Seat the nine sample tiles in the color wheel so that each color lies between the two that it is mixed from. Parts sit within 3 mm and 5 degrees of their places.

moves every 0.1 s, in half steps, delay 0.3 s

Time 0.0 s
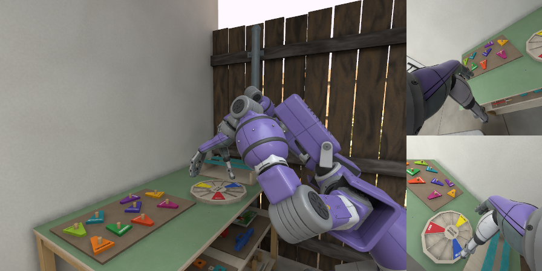C509 R534543531500600500406500535096t515488623i521606624m504606625r487607622e602543557 L509557421500600500594500465096t515512623i521394624m504394625r487393622e551559361

hold
R500494500 L500494500
R501482499e500488497 L503482500e490498509
R504468499e502472496 L504468499e486490515
R504456499501500501500e503462495 L501458499e488478516
R503448500e502454490 L501448499e489470521
R500448500e504452489 L500448500500500500500e490466519
R500456500e506456492 L500454500e495466512
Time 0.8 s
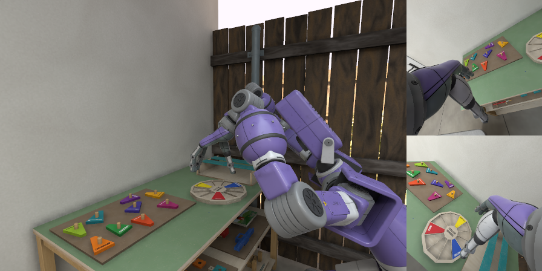C509 R535537530500600500406500535096t515488623i521606624m504606625r487607622e602540556 L509551421500600500594500465096t515512623i521394624m504394625r487393622e549558363

R500460500e506458495 L500460500e498468510
R499458501e505458493 L500458500e498466510
R497458500e505458493 L499460501e499464508
R499462499e503460495 L499462501e502466506
R500460500e503460495 L499460501e504462504
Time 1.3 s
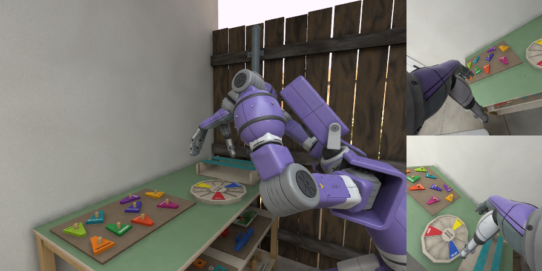C509 R535523530499600500406499535096t515488623i521606624m504606625r487607622e604525553 L509537420500600501594500465096t515512623i521394624m504394625r487393622e547547368

R499460501e505460493 L499460501e504460504
R499466501e503464495 L499466501e503466503
R497474500e503470497 L497474500e504470499
R496484501499500499500e503478503 L497484500e504478496
hold
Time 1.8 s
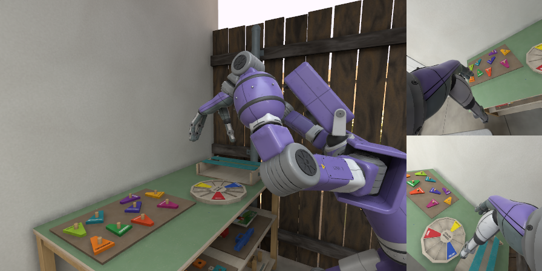C509 R535512530500600501406499535096t515488623i521606624m504606625r487607622e605515552 L509527421500600500594500465096t515512623i521394624m504394625r487393622e548537369

hold
hold
hold
hold
B501501498
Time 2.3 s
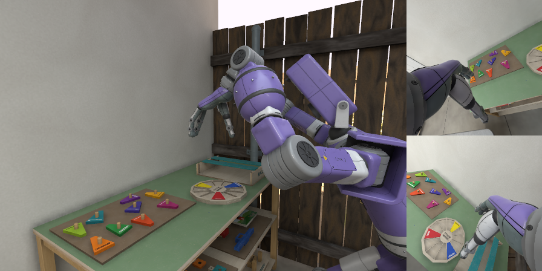C509 R534511531500600500406500535096t515488623i521606624m504606625r487607622e605512552 L509525421500600500594500465096t515512623i521394624m504394625r487393622e548535368

R500500500 B507505488
B517511474
B527517459
B535522446
B541526437
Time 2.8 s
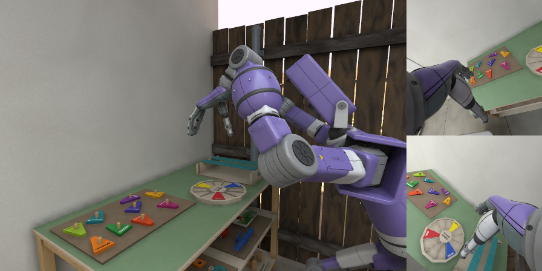C509 R535510533500600500407500537096t515488623i521606624m504606625r487607622e605512552 L507524424499600500593501463096t515512623i521394624m504394625r487393622e546534369

B544528432
B546528428
B545527430
B541525436
B535522446
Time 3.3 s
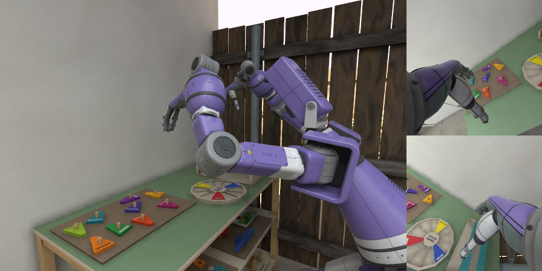C509 R532510553500600500418500557096t515488623i521606624m504606625r487607622e606512556 L481524453500600500582500443096t515512623i521394624m504394625r487393622e510534389

B527517459
B518512471
B508505486
hold
hold
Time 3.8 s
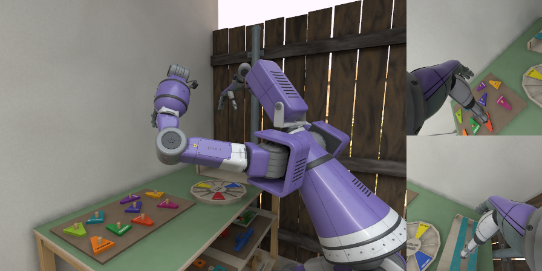C509 R534511572500600500431500572096t515488623i521606624m504606625r487607622e607512560 L463525485500600500569500427096t515512623i521394624m504394625r487393622e477534419

hold
hold
hold
hold
hold
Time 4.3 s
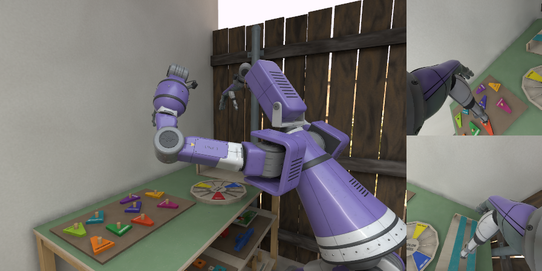C509 R535510573500600500432500573096t515488623i521606624m504606625r487607622e608512561 L463524487500600500568500427096t515512623i521394624m504394625r487393622e474534422

hold
Li501500500r500505501
Lm501500500r500528499
Li502500500m502500500r501560478
Lr502559452
Lr504535447
Lr502508469
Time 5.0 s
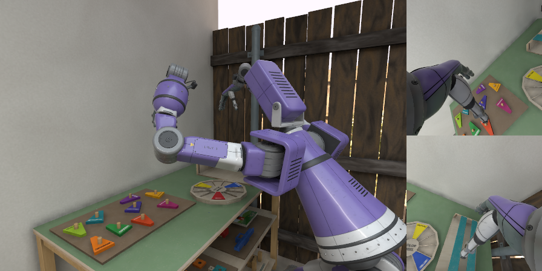C509 R535510573500600500432500573096t515488623i521606624m504606625r487607622e608512561 L463525487500600500568500426096t515512623i522394624m504394625r487411622e474534422

Lr500501491
Lr500500496
B502500500
B512503500
B524507500
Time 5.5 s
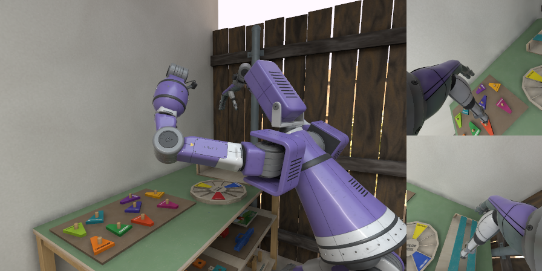C509 R535510573500600500432500573096t515488623i521606624m504606625r487607622e608512561 L463525487500600500568500426096t515512623i523394624m506394625r490460570e474534423

B529508500
B522506500
hold
hold
hold
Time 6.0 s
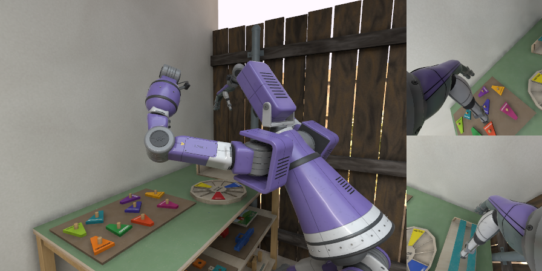C509 R525511580501600500432501573096t515488623i521606624m504606625r487607622e599512566 L452525494500600500568500427096t515512623i523394624m506394625r490460566e465534428

hold
hold
hold
hold
hold
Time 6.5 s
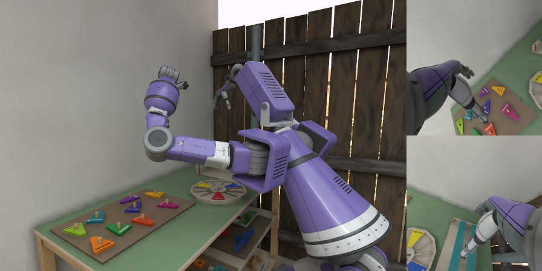C509 R526511579500600500432500573096t515488623i521606624m504606625r487607622e599512566 L453525493500600500568500426096t515512623i523394624m506394625r490460566e465534428

hold
R538500482500502500500 L500510500500492500500t500498501i501505501m500502500e501500492
R573500470 L503520500500482500500t500493501i501511501m500508500e503496476
R567500489500506500500 L506530500500470500500t500489501i500514501m500512500e504490475
R542500514500508500500 L503542500500458500500t500488501i500512500m500512500e504492475
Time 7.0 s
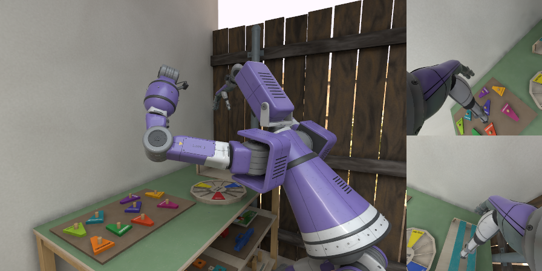C509 R527511579500600500432500574096t515488623i521606624m504606625r487607622e599512566 L454525493500600500568500427096t515512623i523395624m506394625r490460566e465534428

R531502529499510499500 L501562501500446500500t500488500i500511500m500512500e504492478
R535500536499512499500 L503572500500436500500t500488500i500511500m500512500e505486485
R544500541500514500500 L506578500500430500500t500488500i500512500m500512500e503486497
R551500543500516500500 L506576500500432500500t500488500i500511500m500512500e504478507
R555500544500518500500 L507580502500430500500t500489500i500505500m500510500e505470514
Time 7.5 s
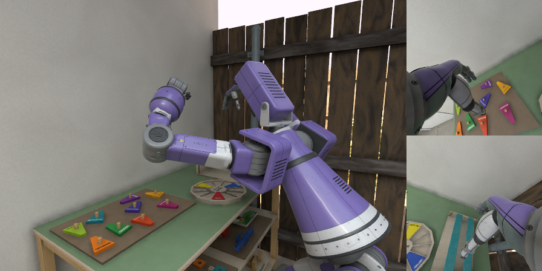C509 R542511581500600500439500579096t515488623i521606624m504606625r487607622e611514569 L455539493500600500593500464066t515495624i524416626m506412625r490460566e466532421

R560500543500518500500 L506582500500430500500t500497500i500504500m500505500e506466522
R563498543500518500500 L504586502500430500500t500497500m500503500e505470536
R564498542500518500500e543502497 L504588502500432500500t500500499e503480543
R564500539500518500500e547500493 L506594500500432500500t500493499i500504499m500504499r500500499e498496549
R567500537500520500500e546500491 L506600500500430500500t500499500i500501500m500501500r500501500e497506556
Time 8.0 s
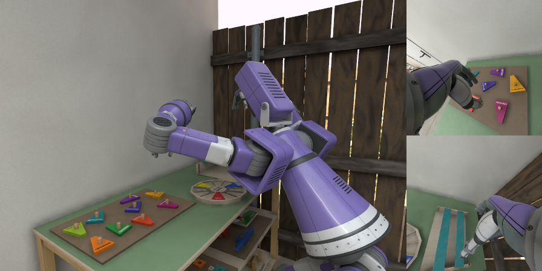C509 R556511591500600500451500587096t515488623i521606624m504606625r487607622e619516570 L456559493500600500598500522042t515483625i524426626m506425625r490460566e468526425

R563500532501518499500e542502493 L504608502500432500500t500494500i500502500m500503500r500500499e499510557
R559500528501516499500e539500490 L503612500500438500500t500501500i500498500m501499500r500500501e498514555
R555500523500514500500e536500489 L503598500500456500500t500501500i500498500e498526540
R551500522500514500500e530502492 L501574499500474500500m500498500e494532524
R544500517500512500500e525500492 L501550499500488500500e492524512
